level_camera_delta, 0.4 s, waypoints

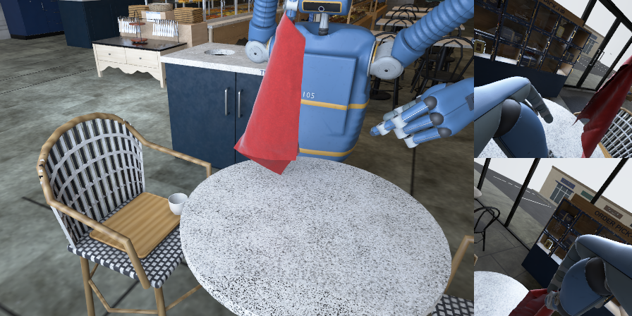R 125 71 863, -3 97 -24, -11 -24 -96, 0, tips 26 64 197, 30 89 199, 11 72 101, -19 70 90. L 389 327 801, -66 57 49, 59 0 81, 54, tips 27 -20 198, 27 -130 200, 11 -70 120, -18 -65 107. Camera 1345, 0 48 88, 100 -1 0

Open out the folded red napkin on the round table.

R500500500t501508498i501492498m500500500r500500500 L482503495500494501500t500500500i500500500m500500500r500500500
